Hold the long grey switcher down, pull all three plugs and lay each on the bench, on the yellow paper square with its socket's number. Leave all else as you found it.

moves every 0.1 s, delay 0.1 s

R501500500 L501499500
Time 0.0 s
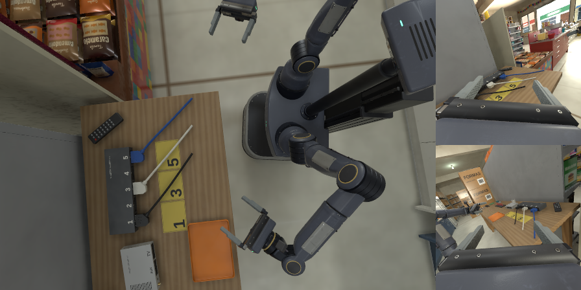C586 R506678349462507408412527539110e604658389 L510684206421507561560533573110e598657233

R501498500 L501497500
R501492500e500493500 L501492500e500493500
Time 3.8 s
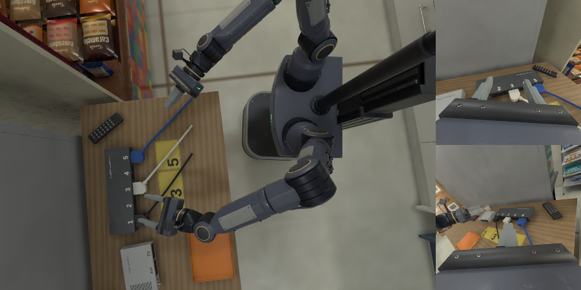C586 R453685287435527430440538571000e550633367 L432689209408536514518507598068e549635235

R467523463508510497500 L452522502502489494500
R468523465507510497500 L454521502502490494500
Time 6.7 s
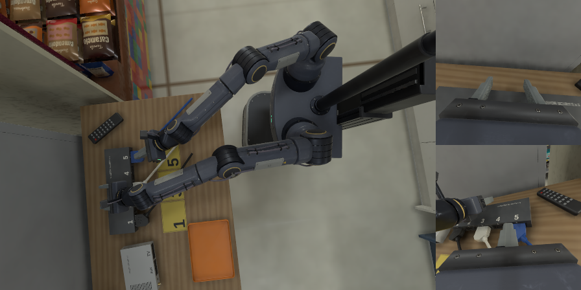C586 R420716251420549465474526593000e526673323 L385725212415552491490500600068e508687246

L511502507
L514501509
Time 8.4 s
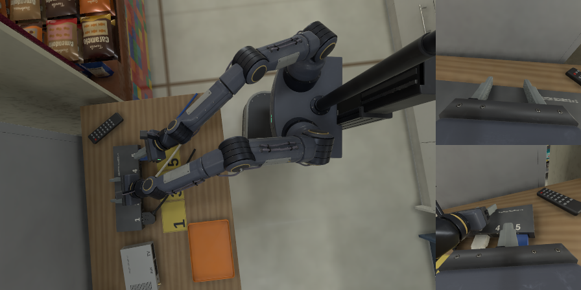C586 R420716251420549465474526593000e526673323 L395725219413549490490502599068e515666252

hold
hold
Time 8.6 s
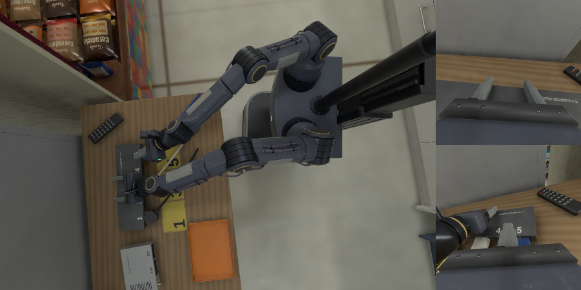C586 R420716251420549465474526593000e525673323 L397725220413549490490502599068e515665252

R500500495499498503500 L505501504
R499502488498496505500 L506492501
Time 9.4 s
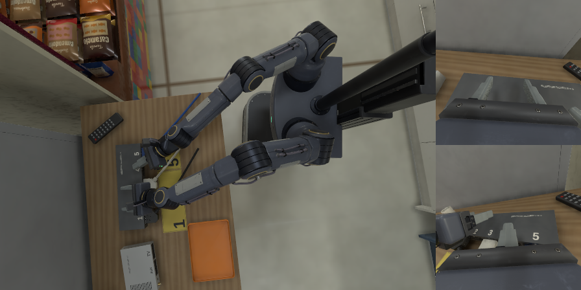C586 R418718238420534451458527587000e524686318 L413718208416554492491501600068e527651244

R498509487497495507500 L547498470501501497500e524481480
R500513491 L544500469e521486481
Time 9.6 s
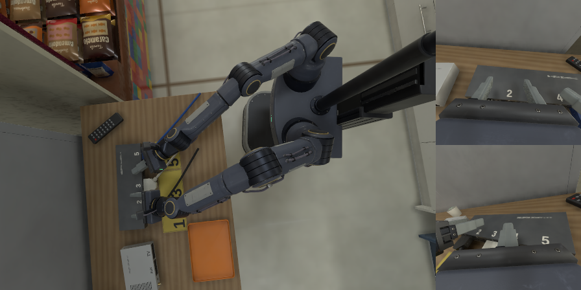C586 R417720234420528446453526584000e523692316 L422718202417556493492500600068e532646240

R501515497 L531509475500501498500e511497484
R502515500500499499500 L516518482e499507486
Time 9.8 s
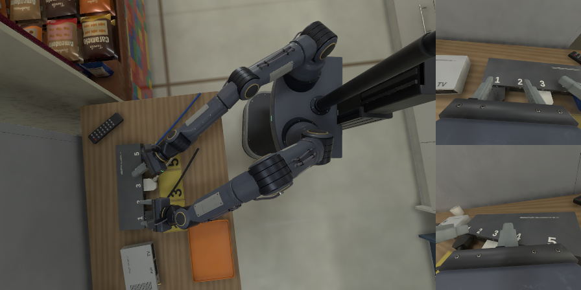C586 R417723233421526445451526583000e523697315 L431718195418557494492500600068e536645236

R502514502501499498500 L502523491
R502520503502499497500 L493523496
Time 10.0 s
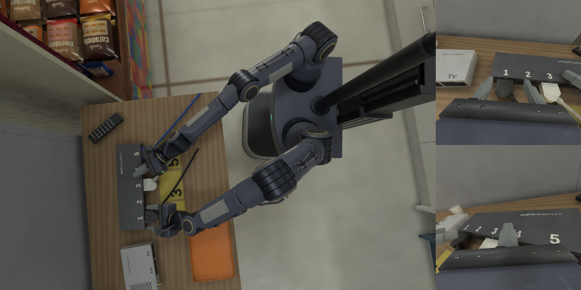C586 R417724232421525444450526583000e523699315 L433722192418557494493500600068e534647234

R503526503503499496500 L489521499
R503530503503499494500 L490517500
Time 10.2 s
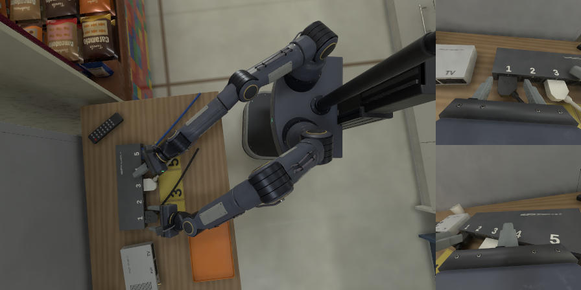C586 R417724232421525444449526582000e523700315 L431727192418557494493500600068e531650232

R503531503 L494510499
R503531503504500494500
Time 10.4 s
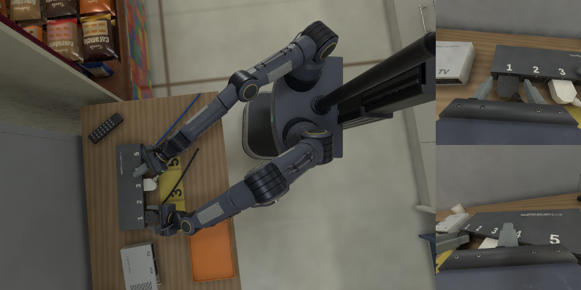C586 R417724232422525443449526582000e523702315 L430730191418557494493500600068e529653232

L499501500
hold
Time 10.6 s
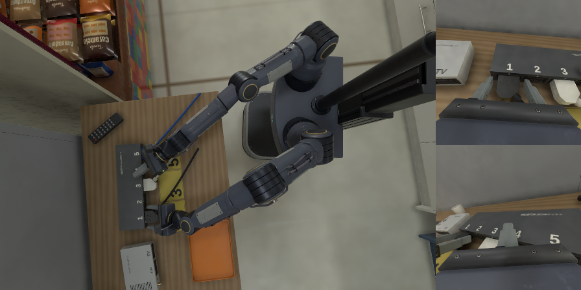C586 R417724232422525443449526582000e523702315 L429731191418557494493500600068e529653232

L499500500500500499466
R503533503504500493500 L498501500
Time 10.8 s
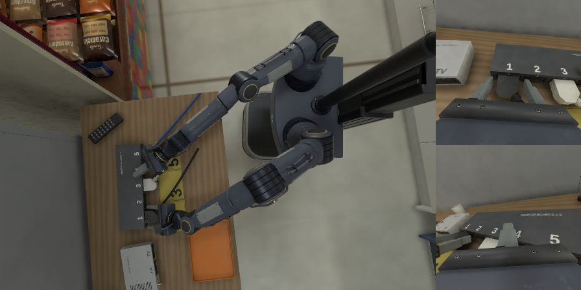C586 R417724232422525443449526582000e523702315 L430731191418558494493500600068e529653232

R503534503 L497502501
R503535503505500492500
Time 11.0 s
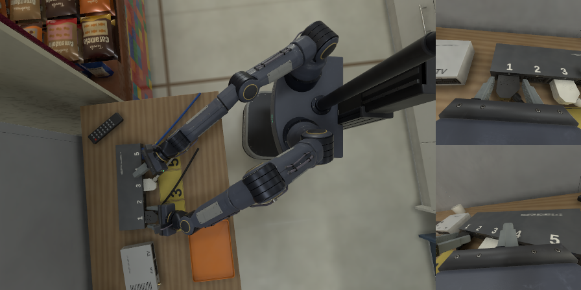C586 R417724232422524443448526582000e523702315 L429731191419558494493500600048e529653232

R503537503 L497501500
hold
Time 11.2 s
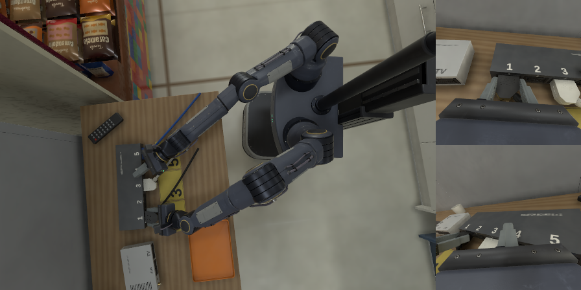C586 R417724232422525443448526582000e523703315 L429731191419558494493500600047e529653232

R504538503
hold
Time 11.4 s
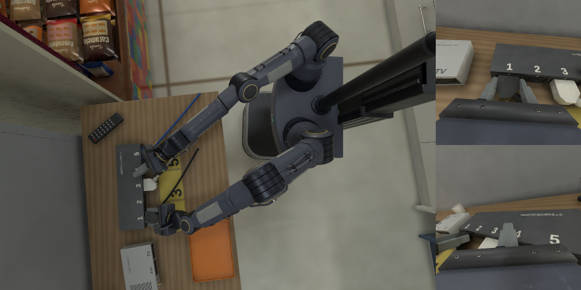C586 R417724232422524443448526582000e523703315 L429731191419558494493500600047e529653232

hold
hold
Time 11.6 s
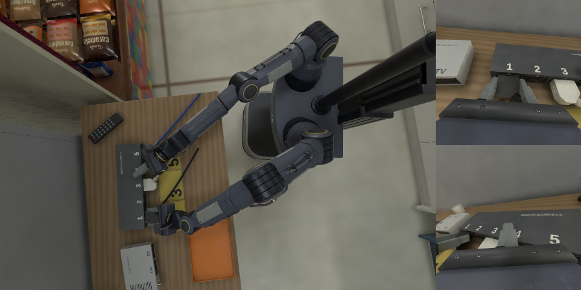C586 R417724232422524443448525582000e523703315 L429731191419558494493500600047e529653232

L501501501
L504501501
L508501502
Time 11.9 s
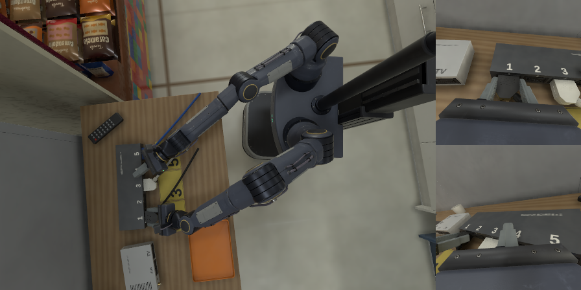C586 R417724232422524443448526582000e523702315 L429731191418558494493500600047e529653232

R503538504 L512501502
L515501502
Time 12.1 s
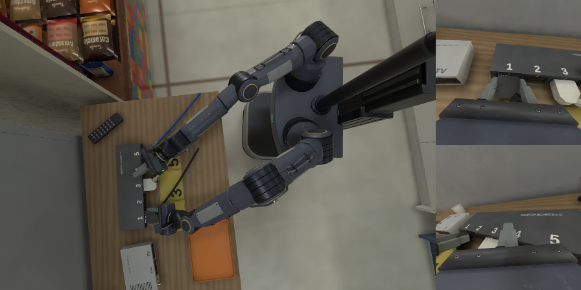C586 R417724232422525443448526582000e523702315 L430731191418557493492500600047e530652231

L515501502
L506501501
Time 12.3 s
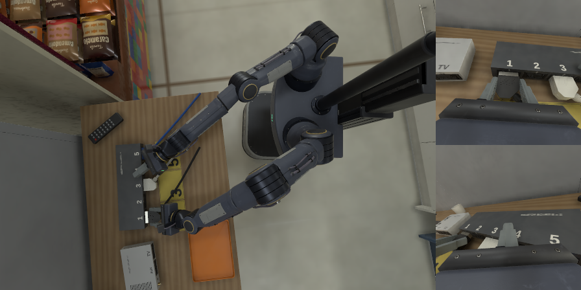C586 R417724232422524443448525582000e523703315 L434731191418558494493500600047e533650231

R504538503 L500502501
hold
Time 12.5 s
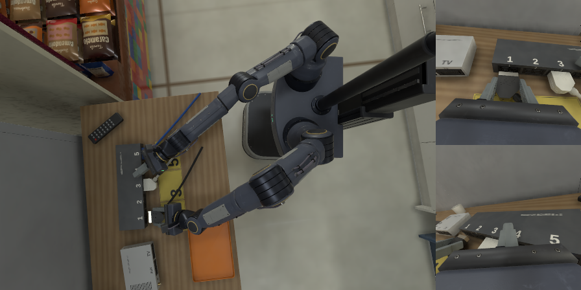C586 R417724232422524443448526582000e523703315 L435731192419558494493500600047e533649231

hold
hold
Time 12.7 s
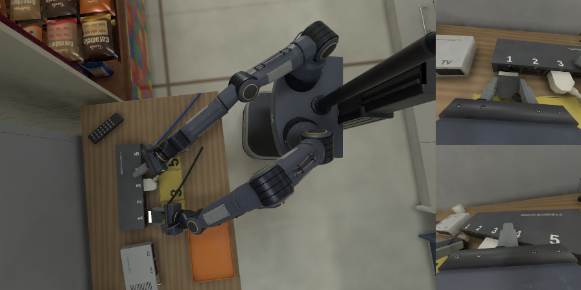C586 R417724232422524443448525582000e523702315 L435731192419558494493500600047e533649231

hold
L497502500
L496503499
L495504498
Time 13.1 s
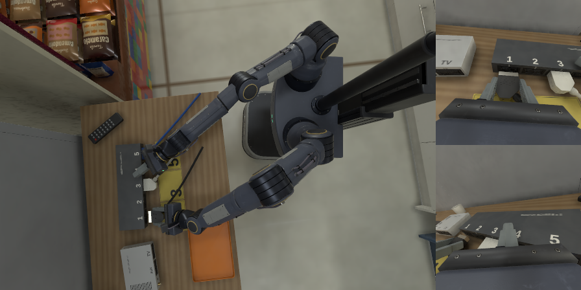C586 R417724232422524443448525582000e523702315 L435731192419558494493500600047e533650231

R503538503
L497502500
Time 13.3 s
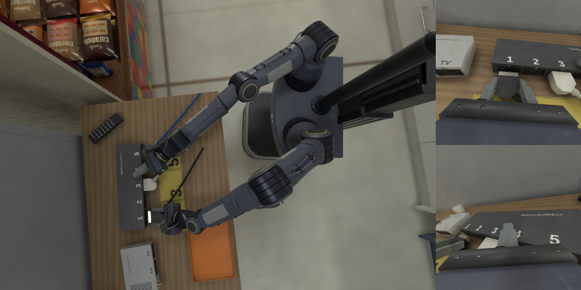C586 R417724232422524443448525582000e523703315 L434731191419558494493500600047e532650231

hold
hold
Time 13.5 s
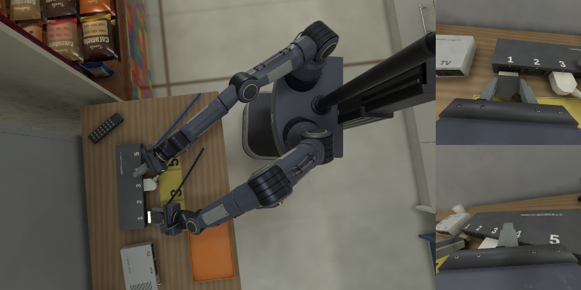C586 R417724232422524443448526582000e523703315 L434731191419558494493500600047e532650231

L505502499
L513502498
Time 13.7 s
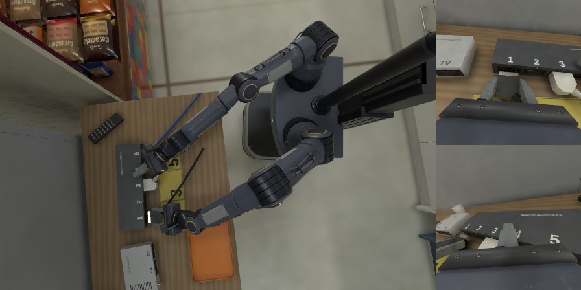C586 R417724232422524443448526582000e523703315 L435731192419558494493500600047e533650230

L522502496
L528503495e516488496
